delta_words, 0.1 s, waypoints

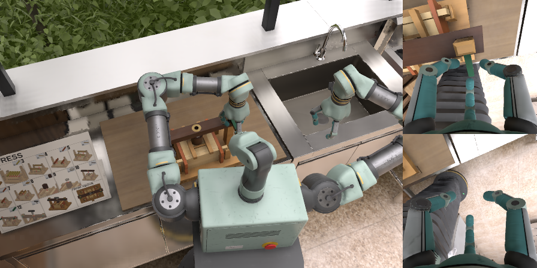R 446 1044 760, 0 100 0, 86 0 -51, 59, tips 0 -38 146, 32 18 146, -33 19 146. L 132 1126 824, 3 100 5, 76 -6 64, 44, tips 0 30 147, 26 -15 147, -26 -15 146. Base. Camera 1352, 0 82 57, 100 0 0

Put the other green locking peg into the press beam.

R right 0 close 1t500501500i499499500m500500500 L right 1 tipaway 1 ccw 7 tipleft 2 open 1t500500500i500500500m500499500 B500500499
